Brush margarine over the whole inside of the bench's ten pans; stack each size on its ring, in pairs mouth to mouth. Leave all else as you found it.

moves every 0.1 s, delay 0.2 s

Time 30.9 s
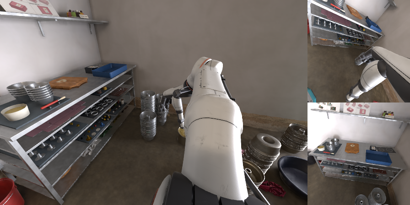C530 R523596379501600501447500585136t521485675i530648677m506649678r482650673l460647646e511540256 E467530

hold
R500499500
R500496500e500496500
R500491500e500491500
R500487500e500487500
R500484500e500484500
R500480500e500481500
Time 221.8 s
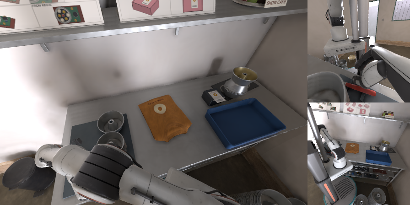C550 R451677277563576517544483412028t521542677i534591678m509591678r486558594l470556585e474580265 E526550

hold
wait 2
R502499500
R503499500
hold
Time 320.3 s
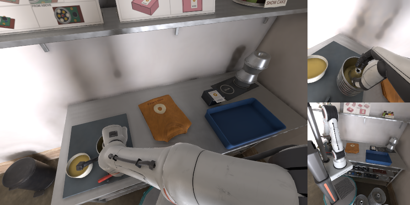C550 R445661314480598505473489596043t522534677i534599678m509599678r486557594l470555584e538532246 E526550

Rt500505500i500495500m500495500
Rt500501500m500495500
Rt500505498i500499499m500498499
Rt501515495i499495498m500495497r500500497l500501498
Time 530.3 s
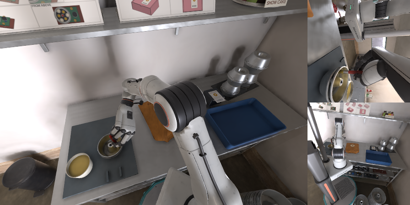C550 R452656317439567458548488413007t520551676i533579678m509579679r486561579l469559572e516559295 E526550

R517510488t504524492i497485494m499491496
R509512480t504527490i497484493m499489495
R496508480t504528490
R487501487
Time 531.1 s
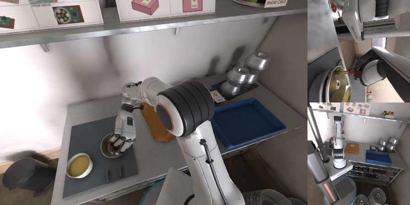C550 R453656308440567457548488413007t519551676i534577678m509580679r486561579l469559572e517554291 E526550

R489510484t505527491m499489495
R481512492t506528489i496484493m499488494
R482508504
R489501512t506525491i497485494m499490495
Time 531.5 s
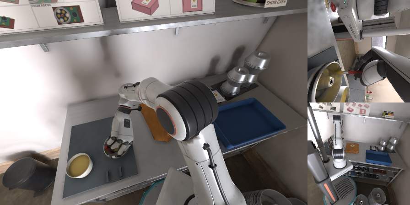C550 R450656303440567458548488413007t519551676i534578678m509580679r486561579l469559572e516553288 E526550

R498490512t505522493i497486495m500491496
R501484507t505519494i497487495m500492496
R493490503500500500500
R484501503t505521493
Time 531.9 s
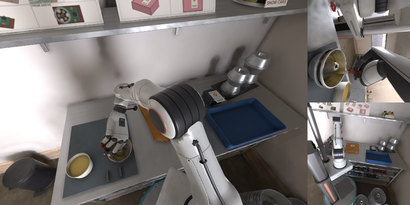C550 R445656307440567457548488413007t520551676i534578678m509580679r486561579l469559572e513557291 E526550

R484510511t505524492i496485494m499490495
R493512518t504521493i496486495m499492496
R506508517
R514500511t504524492i496485494m500491496
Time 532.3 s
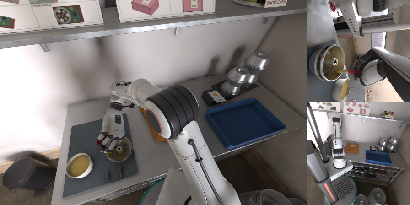C550 R440656310441568457549487414007t521550676i534578678m509580679r486561579l469559572e510560293 E526550

R514490503t504523492m500492496
R507481498t504520494i497486495m500493497
R499477500t504521493i497486494
R494478504t504520494i497487495
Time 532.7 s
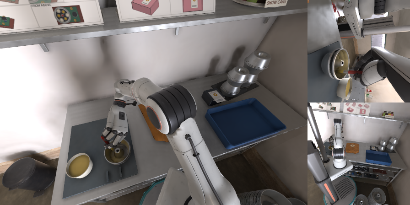C550 R443656315440567456549487413007t521550676i533579678m509579679r486561579l469559572e512562296 E526550

R494487504t504523492i497485494m499492496
R498495501t505526491i497484494m499490495
Rt505528490i497483493m499489495
Rt504522492i497486494m500492496
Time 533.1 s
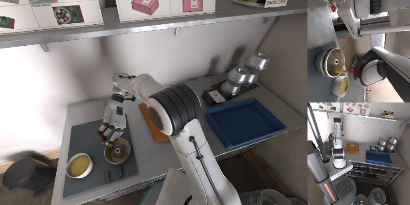C550 R442648316440568457548488413007t521550677i533579678m509579679r486561579l469559572e513560294 E526550

Rt504520494m500493497
R504499499498501501500i497487495
R506501499497502501500
R498508499
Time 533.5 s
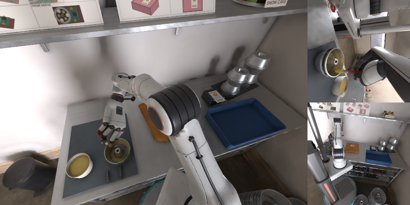C550 R442648316440567457548487413007t521550677i534578678m510579679r486561579l469559572e513560294 E526550

R486513496
R482510486
R488503475t504521492i496486494m499492496
R501499465t504524491i496484494m499491495
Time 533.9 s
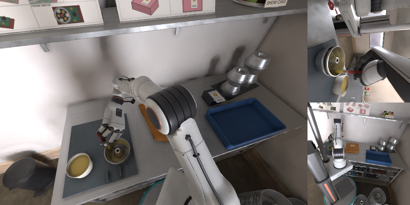C550 R439652315439566456547485413007t521550677i534579678m510579679r486561579l469559572e511562296 E526550

R514498461t504527490i496483493m499490494
R527499466t505528490m499489495
R537499474
R543499487
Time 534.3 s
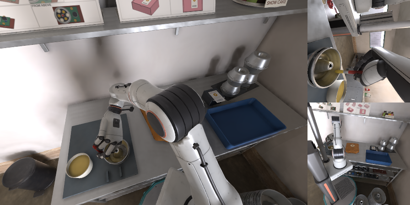C550 R439652302439566456547486413007t521551676i534578678m509580679r486561579l469559572e512556289 E526550

R545499500
R541499514
R536499525
R526500535
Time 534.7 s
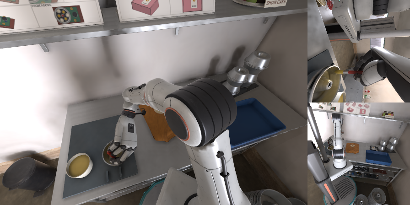C550 R458652297438566457546487412007t520551676i534578678m509580679r486561579l469559572e521548283 E526550

R515500541
R500500542
R488500541
R475500533
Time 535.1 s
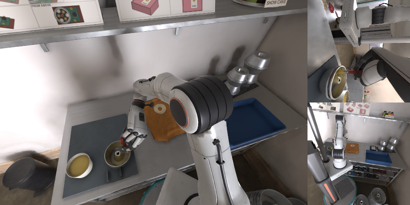C550 R467652312438565456547485413007t520551676i534578678m509580679r486561579l469559572e524551290 E526550

R465500524
R458500512
R456499500501501501500
R460499486
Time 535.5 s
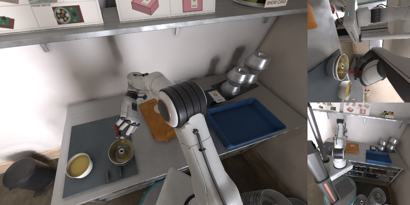C550 R455652325440566455548485413007t521551676i534579678m509579679r486561579l469559572e518562300 E526550

R465499474
R476498464
R487497458
R502498457
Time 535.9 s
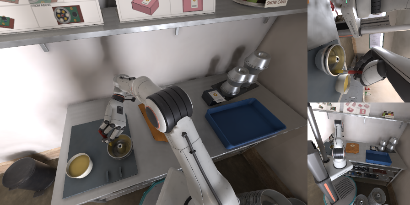C550 R439653318439566456547485413007t521551676i534578678m509579679r486561579l469559572e511566299 E526550

R515500459
R528504466
R537509476
R542512491
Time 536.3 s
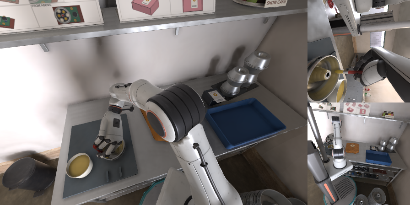C550 R440653301438566457547487413007t520551676i534578678m509579679r486561579l469559572e512556289 E526550

R542513502
R539513514
R531511524
R520507532
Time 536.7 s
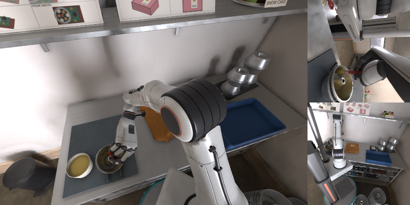C550 R457658298437565457547486413007t520551676i534578678m509580679r486561579l469559572e519550286 E526550

R511503535
R500500536
R489499534
R477500529
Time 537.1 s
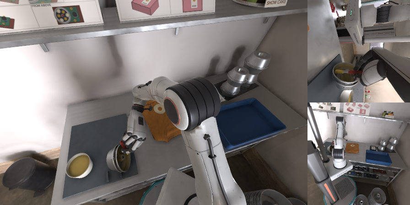C550 R465661312438565456547485413007t520551676i534578678m509579679r486561579l469559572e521555294 E526550

R469500521
R464499510
R463498499
R465498487
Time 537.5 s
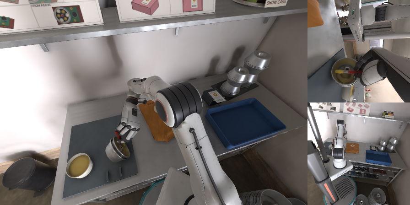C550 R455661323439565455548485413007t521551676i534578678m509579679r486561579l469559572e517565302 E526550

R469498480
R482499485
R494499494
hold
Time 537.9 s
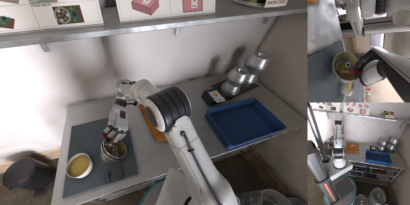C550 R441661319439566456547485413007t521551676i534578678m509579679r486561579l469559572e510568300 E526550

Rt505524491m499490494
Rt505519494i496486495m500493496
hold
R498499490
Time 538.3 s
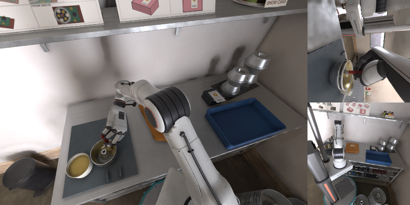C550 R440661318439566456547486413007t521551676i534578678m509579679r486561579l469559572e510567300 E526550

R495499475
R498499464
R507498462t504521493m499492496
R518498467t505524492i497484494m499490496
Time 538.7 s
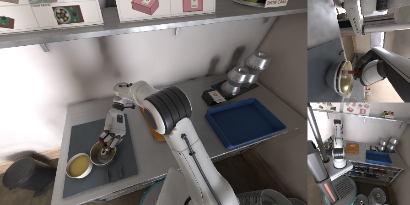C550 R439661311438565456547486413008t521550676i533579678m510580679r486561579l469559572e509565297 E526550

R527499473t505526491i497483493m499489495
R534499484t505528490i496482492m499488494
R538499494m499489494
R538499506i496483493
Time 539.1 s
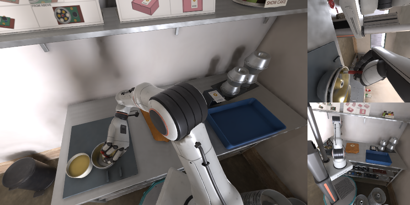C550 R447661299438565457547487413007t520550677i534578678m509579679r486561579l469559572e513555289 E526550

R534499517
R527500526
R518500532
R503498531
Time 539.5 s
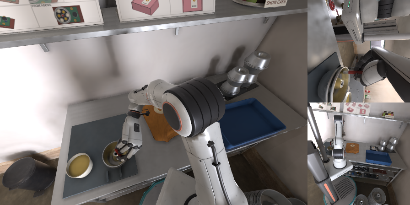C550 R462661303438565456547486413007t520550676i533578678m509579679r486561579l469559572e520552290 E526550

R488495525
R480494513
R480493503
R486489497
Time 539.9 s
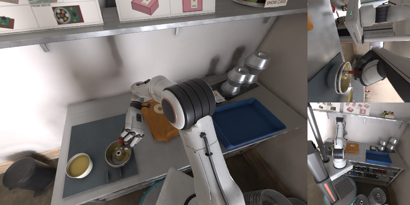C550 R461660315439565456547485413007t520551676i533578678m509579679r486561579l469559572e520557296 E526550

R492482495t505521493i497486495m499492496
R495484501t505520494i498487495
R496494512
R492507516t505523492i497485494m500491495
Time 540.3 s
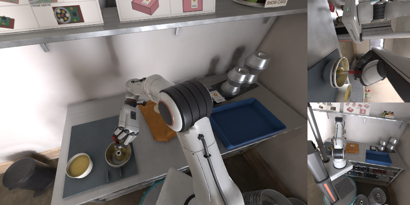C550 R456655314439566456547486413007t520551676i533579678m509579679r486561579l469559572e518557295 E526550

R483513511t505525491i496484493m500490495
R480511499t506528490i496483493m499489494
R486505488
R495495485
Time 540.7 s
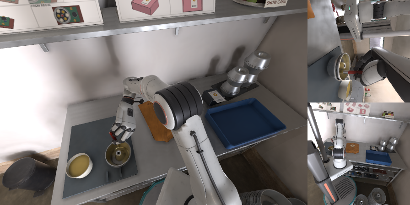C550 R451657319439566455547485413007t520550677i534578678m510580679r486561579l469559572e516562298 E526550

R501485488
R498485493
R488495495t505525491i496484493m500490495
R483506491t505522492i496485494m500491496
